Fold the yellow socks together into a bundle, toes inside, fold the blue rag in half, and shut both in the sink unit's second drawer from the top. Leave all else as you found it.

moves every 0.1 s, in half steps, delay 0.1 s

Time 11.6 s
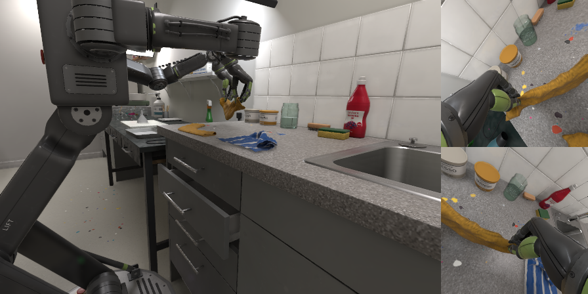C513 R517506483488599497597512519000t514539625i520551626m504549626r487547621l472549609e510466404 L506504538488599497403488480000t514462626i519449626m504451626r487453621l472451609e418482530

hold
hold
R499496496 L499496496
R497496494
L499496496
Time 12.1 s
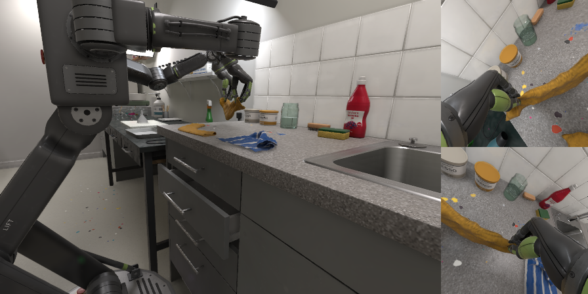C513 R516506483488599497597512519000t514539625i520551626m504549626r487547621l472549609e510465404 L506504538488599497403488480000t514462626i519449626m504451626r487453621l472451609e418482530

hold
hold
L497498497
hold
hold
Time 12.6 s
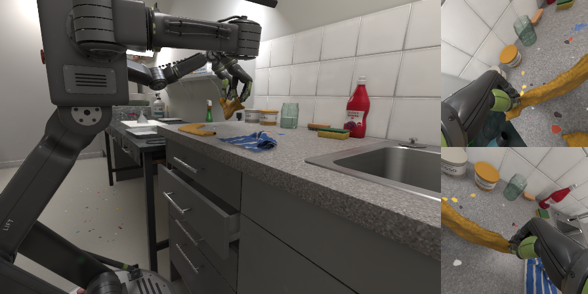C513 R516506483488599497597512519000t514539625i520551626m504549626r487547621l472549609e510465404 L506503537488599497403488480000t514462626i519449626m504451626r487453621l472451609e418482530

hold
hold
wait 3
R482496487500500503500 L482496487500500503500
R463496475498500507500 L461494476500500506500
R440494463498500510500e506482483 L439492462498500510500
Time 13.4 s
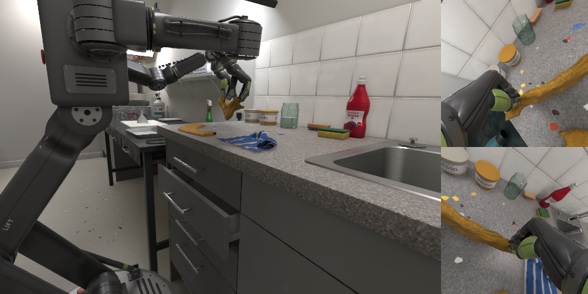C513 R514505481487599497597514519000t514539625i520551626m504549626r487547621l472549609e510465403 L503504536487599497403486480000t514462626i519449626m504451626r487453621l472451609e417482531

R423492454498500513500e508458473 L422490453498500513500
R415492448497500514500e505444473 L415490448497500514500
R414494447497500514500e502442473 L414492447495500515500
R414494447497498517500e501462480 L414494447495500515500
R415494448497498517500e499472484 L414492447497500517500e458482520
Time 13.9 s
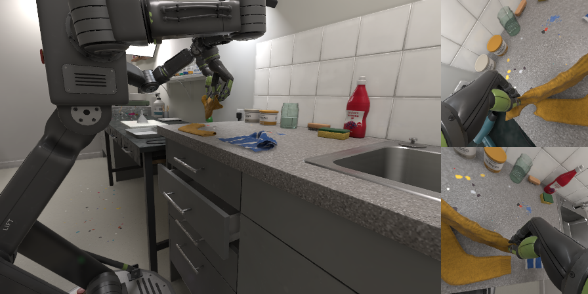C513 R490504467474596495594527519000t514539625i520551626m504549626r487547621l472549609e512453396 L479502522474596495405474481000t514462626i519449626m504451626r487453621l472451609e404485536

R415494448497500517500e497470489 L415490445497500517500e451458527
R415496448495500515500 L414492447497500514500e446452524
R418502451495500515500 L418500451495500515500e453466517
R425514458497500517500 L428514456497500517500e466478510
R450534473497500517500 L453534470497500517500e476494506
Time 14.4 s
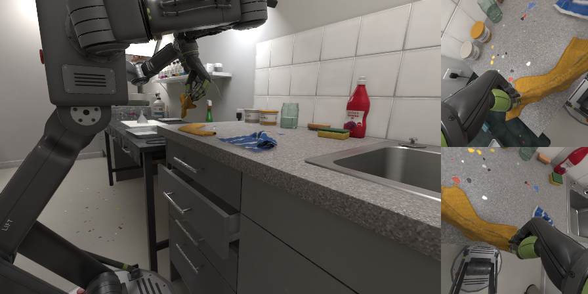C513 R470504455462592492590539518000t514539625i520552626m504549626r487547621l472549609e512450394 L458502510462592492410462481000t514462626i519449626m504451626r487453621l472451609e393477541

R479550487497500514500 L478550485495500515500
R507554496498500513500 L504552496495500513500
R524548502500498511500 L525548501498500510500
R535540505498500510500 L535542502500500508500
R538536505498500507500 L537536504498500507500
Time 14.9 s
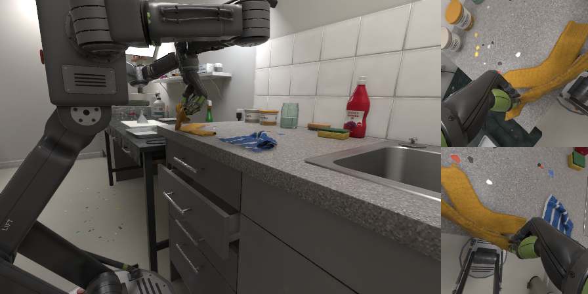C513 R468517454451587490585550518000t514540625i520552626m504549626r487547621l472549609e514459392 L457515508451587490415450482000t514462626i519449626m504451626r487453621l472451609e393479541

R537534504 L535534505498500504500
R532534505500500503500 L532534505500500503500
R528532504 L527534502
R525532504 L524532502
R521530502 L521528502
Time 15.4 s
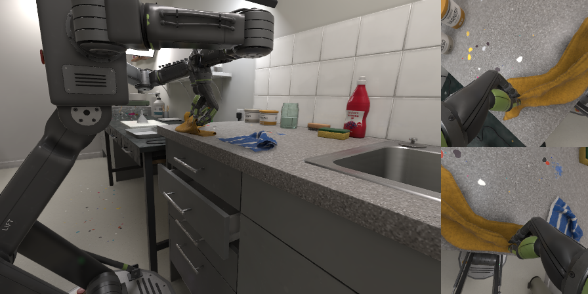C513 R477526455448585489583553517000t514540625i520552626m504550626r487547621l472549609e515466388 L466524509448585489417447483000t514462626i519449626m504451626r487453621l472451609e400483538

R516524502 L517524500
R510512499 L508514500
hold
R499498499
hold
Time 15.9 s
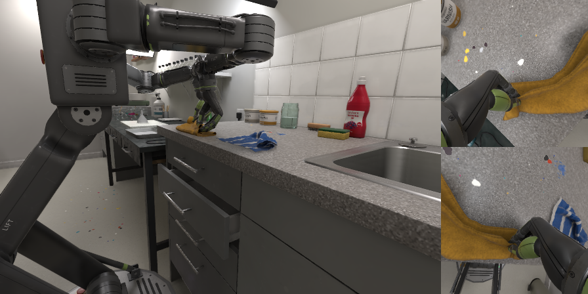C513 R480531456448585489583553517000t514540625i520552626m504550626r487547621l472549609e515469387 L469529510448585489417447483000t514462626i519449626m504451626r487453621l472451609e403486537

hold
hold
R504490499t502518493i500489496m500495497r500503501l500502500 L504488499t503480492i501511496m501504497r500498501l500498500
R510480499t501503498i501503500m500507500r500508501l498509501 L510478499t502495497i502498500m500493499r499488502l498491501
R520462501t501487499i501516500m500517500r500519501l499519501 L520462501t501512499i502483501m500483501r499478501l499480501
R533448499500498497500t500481500i500521500m500521500r499521500l500521500 L525452504500504500500t501518499i501479500m500481500r499477500l499478500
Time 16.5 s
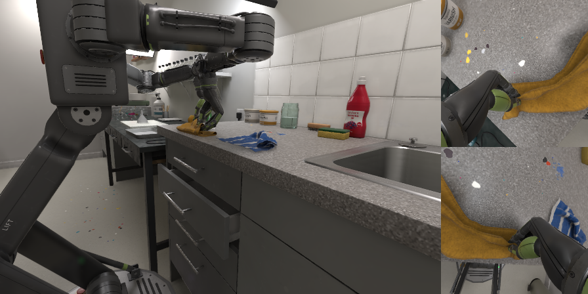C513 R482528456448585489583553517000t515540624i521553626m504553626r487551622l471554610e515467386 L471526510449585489417447483000t514462625i521449626m504448625r487447623l471446610e405484536

R544446488503492489500t500479500i500519499r500515500 L520456503501514499500t501520500i500479499m500486499r501483499l501486499
R550452475506484478500t500489500i500510499m500510499r500509499l501508499 L508468500503522494500t500511500m500490499r501492499l501492499
R553456466506480472500m500504500r501506500l501505499 L501478499502526490500t500503500i500495500l502495499
R552460465508480471500 L497484497500528492500
R551462463511480471500 L493486498500528492500i500501500l501498500
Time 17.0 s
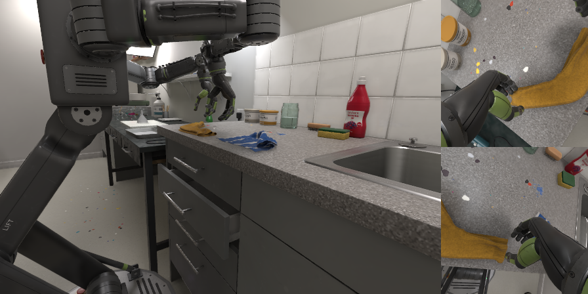C513 R494517452462592488587540527038t515520624i521573625m504573625r487571622l472574609e516460379 L475518512451587497413451495038t515481624i521426626m504428625r487426622l472426609e408481536

R552464462512480472500r500501500 L493488498500530492500
R552464456511478476500 L494490497499532490500
R551464449510476479500e487490413 L494490500497534491500
R548466443509476483500 L494492500497534491500e484496507
R546468440506476489500 L493496498496534490500
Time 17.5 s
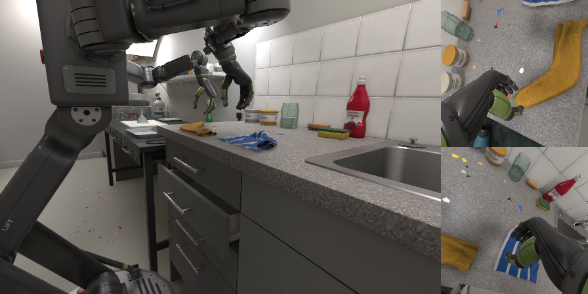C513 R511507440488599493585513550038t515520624i521574625m504573626r488574622l472576609e514456353 L474515512460591511412459524038t515480625i521427626m504427625r487426621l473424609e403480538

R543470440504476493500 L493496501496534490500
R540472440504476493500 L493498501496536490500
R540472440504474493500 L493498501495536491500
R540470440504474493500 L491496503495534491500
R538472444506478495500 L491498503495534491500
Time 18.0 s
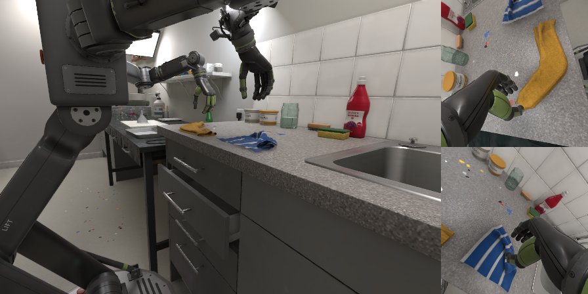C513 R522500426496600496574506567038t515520624i521574625m504573626r488574622l472576609e507458335 L473515512472594518420467551038t515480625i521427626m504427625r487426621l473424609e400481539

R534476451504482496500 L493500501493536493500
R524482464503486497500 L494500503493534493500
R515488478503490497500 L493502504493534493500
R505494490500494497500 L491504505492534494500
R500496497 L493504504492536494500
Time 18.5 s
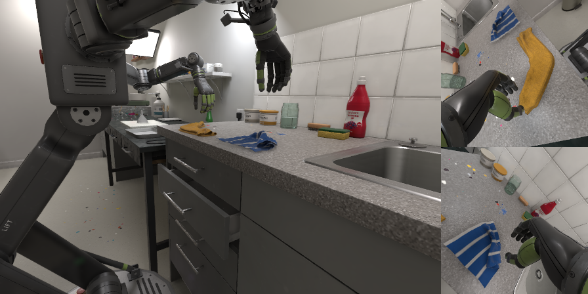C513 R531495415500600500562500578038t515520624i521574625m504573626r488574622l472576609e499461323 L472515513485597519439476576038t515480625i521427626m504427625r487426621l473424609e397483539

L493504504492536494500
L491504503492534497500
L491504503492534497500
L494504503492536497500
L494504503490536498500
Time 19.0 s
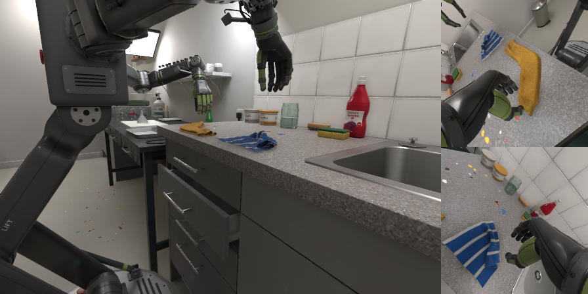C513 R531494414500600500561500579038t515520624i521574625m504573626r488574622l472576609e499461322 L471517514495599514467485593038t515480625i521427626m504427625r487426621l473424609e398486538

L494506503490534498500
L493506504490534498500
L494504503490536498500
L494504503490536501500e526494492
L496508504490534501500
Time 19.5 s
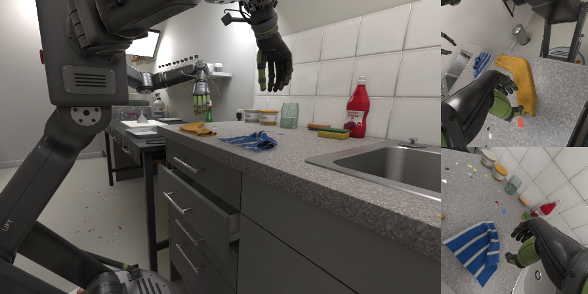C513 R531494414500600500561500579038t515520624i521574625m504573626r488574622l472576609e499461322 L470519515501600505499495600038t515480625i521427626m504427625r487426621l473424609e402487536

L496522504493530501500e520496492
L496538501494524503500e514502492
L496544501497514500500e507506496
L496546501
L496536501
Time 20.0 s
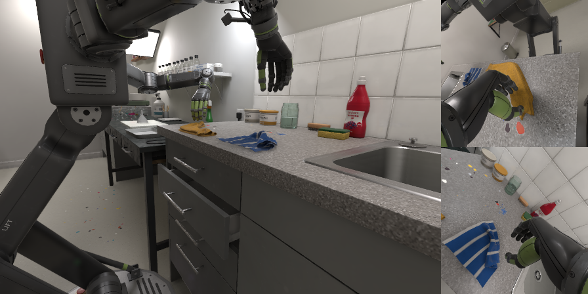C513 R531495414500600500561500579038t515520624i521574625m504573626r488574622l472576609e499461322 L470526515500600498524502597038t515480625i521427626m504427625r487426621l473424609e407487535

L497524500
L499510499
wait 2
Lm500499500
hold
R497498503 Li500499500
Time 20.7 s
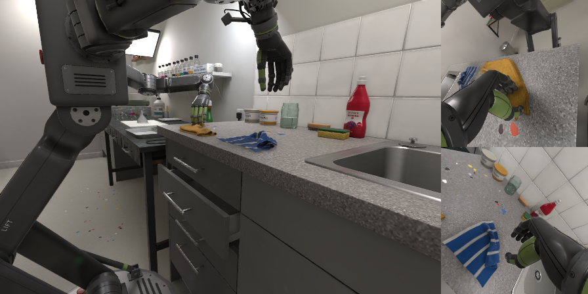C513 R531494414500600500561500579038t515520624i521574625m504573626r488574622l472576609e499461322 L470532515500600498524502597037t515480625i521427626m504427625r487426621l473424609e406489534

R496498504
hold
L497502500
Lt499500500m500499501
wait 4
Lm500498500
Li500499499
hold
hold
L497502497t500496500i500501501m500502501r500503500l500503500
L497504494t500495500i500502501m500504501r500505500l500505500
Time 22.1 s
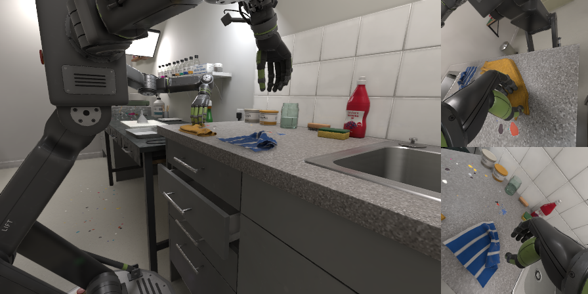C513 R531495415500600500561500579038t515520624i521574625m504573626r488574622l472576609e499461323 L470532515500600498524502597038t515480624i521426624m504426625r487426621l473424609e406489534

L496504493t500495500i500503501
L496504493t500495500i500504500m500505500r500505500l500505500
L496504493t500495500i500504500m500505500r500505500l500505500
L496504493i500504500m500505500r500505500l500505500
L496504493t500495500i500504500m500505500r500505500l500505500
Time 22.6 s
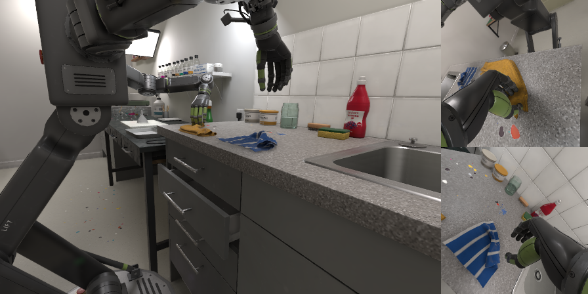C513 R531494415500600500561500579038t515520624i521574625m504573626r488574622l472576609e499461323 L469532513500600498524502597024t515473625i521433625m504434625r487434622l472432609e406490534

L496504493t500495500i500504500m500504500r500505500l500505500
L496504493i500504501m500504501r500505500l500505500
L496504493t500495500m500504501r500505500l500506500
L496502493t500495500i500504501m500504501r500505500l500506500
L496502496t500494500i500505500m500505500r500505500l500506500
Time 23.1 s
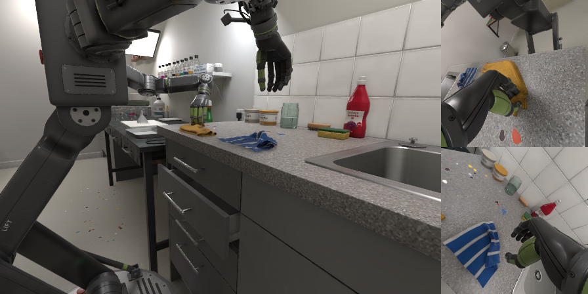C513 R531494415500600500561500579038t515520624i521574625m504573626r488574622l472576609e499461323 L469532512500600498524502597012t515468625i521440625m504441625r487441622l472439609e406490534

L496502498t500494500i500505500m500505500r500505500l500506500
L497500500t501493500i500506500m500505500r500505500l500506500
L497498500t501492499i500506500m500505500r500505500l501506500
L497496500501498501500t501492499i500507499m500506499r500505500
L496484493506496500500t501495499i500509498m500507499r500505500
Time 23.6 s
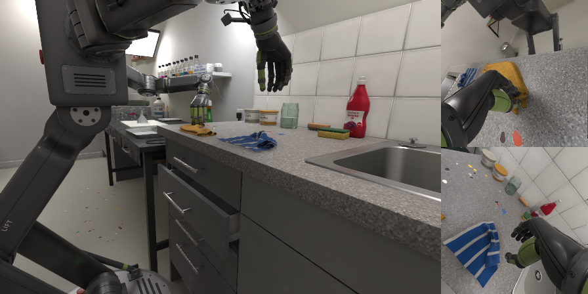C513 R531495415500600500561500579038t515520624i521574625m504573626r488574622l472576609e499461323 L469531511500600498524502597004t514464626i521445627m504446626r487448622l472448610e406490534

L493470484511494497500t501493498i500505498m500503499
L491456476514490495500t502484495i499509497m500504497
L491452467517488495500t502476492i498510496m500506496
L493454463521486496500t503471490i498512495m501507496
L494462462524482496500
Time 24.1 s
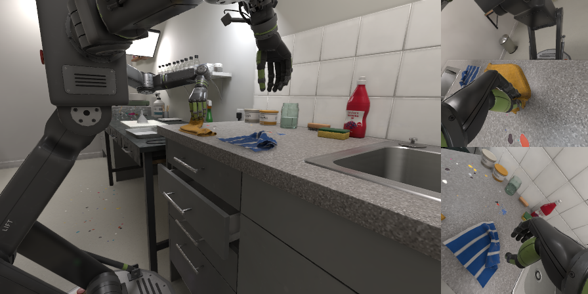C513 R531494415500600500561500579038t515520624i521574625m504573626r488574622l472576609e499461323 L468524506502600509517491598002t514466626i521449626m504448626r487453622l473451609e403487536

L494478462527482497500
L493490460527482497500
L494494459527482499500e523480495
L495496460527484499500
L498500460527484499500
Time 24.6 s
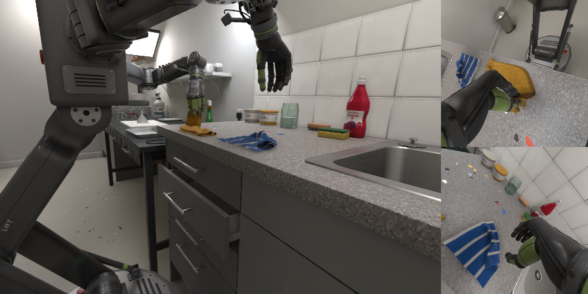C513 R531494415500600500561500579038t515520624i521574625m504573626r488574622l472576609e499461323 L467518496500593537499463593001t513464626i521448626m505447626r487453622l473451609e409481535

L500506459528484501500
L501514458530484502500
L504520458528486504500
L502524465524490502500
L501526475518492502500
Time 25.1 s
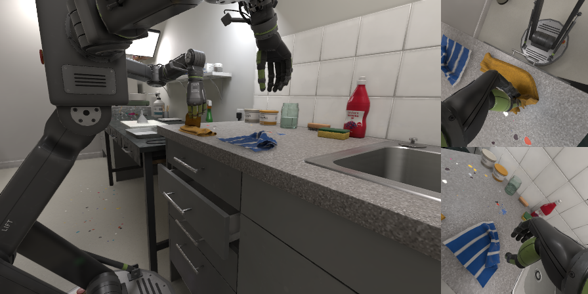C513 R531495415500600500561500579038t515520624i521574625m504573626r488574622l472576609e499461323 L467521486492581558489442581001t513464626i521448626m505447626r487453622l473451609e420479530

L499526484513496502500
L499522493507500502500
L499512499503500500500
hold
L497498500
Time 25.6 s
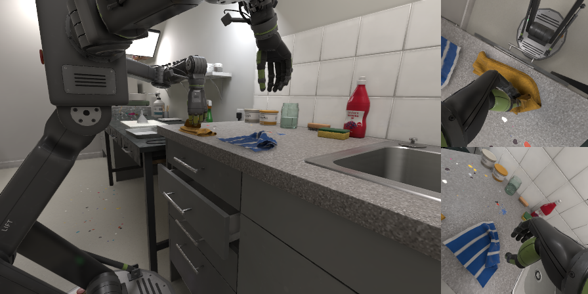C513 R531495415500600500561500579038t515520624i521574625m504573626r488574622l472576609e500461323 L468527483489574566488433573001t513464626i521448626m505447626r487453622l473451609e426481525

hold
hold
hold
L497498503
L496498504
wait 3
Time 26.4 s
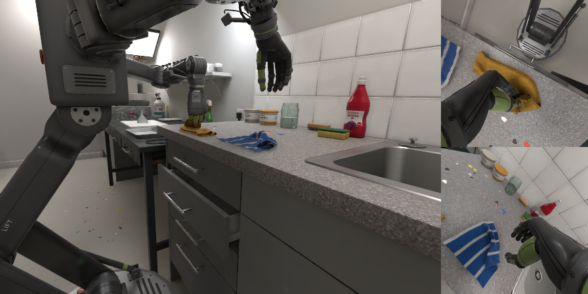C513 R531495415500600500561500579038t515520624i521574625m504573626r488574622l472576609e499461323 L468527483489574566487433573001t513464626i521448626m505447626r487453622l473451609e425481526

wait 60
L499492496e506488497
L499484487t503482494i500505498m500501499r499494501l498495501e513476493
L502470473t502502498i501489501m499488500r499483501l497483502e523464486
L504460463497500500500t502517498i500479500m499477499r500474500l499477501e527466482
L511458459490492498500t502522499i500477499m500479500r501476499l501477499
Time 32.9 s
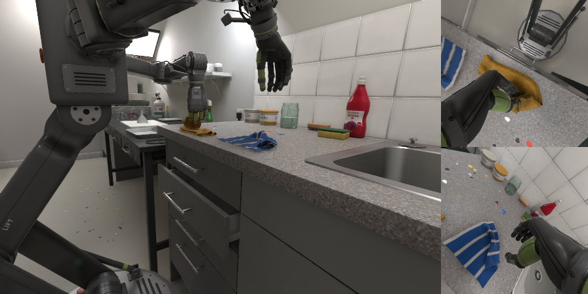C513 R531494415500600500561500579038t515520624i521574625m504573626r488574622l472576609e499461323 L468522479489574566487433573006t514463625i521443627m504441626r486443623l470441611e428476524

L515466458480486497500t501520499i499482498m500486499
R497496503500500500500 L519472462475482494500t500509500i500492499r501493499l502492499
L519480465473480492500t500502500l501496499
L519486468473480492500
R497496500 L519490468473480492500
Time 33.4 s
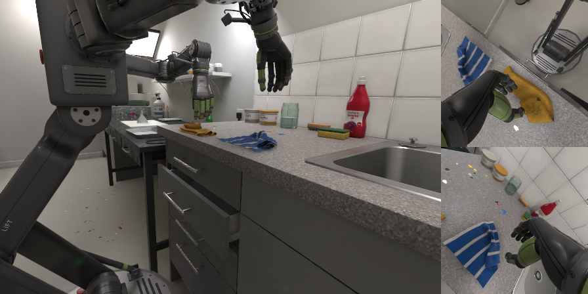C513 R531495415500600500561500579038t515520624i521574625m504573626r488574622l472576609e500461323 L474515468484586548473450582046t515484624i521423625m504423625r488423621l473421609e431475522

L519494468473480489500
L518500467475480488500e493536498
L516508468475480488500
L516512468475480485500
L518516469475480485500
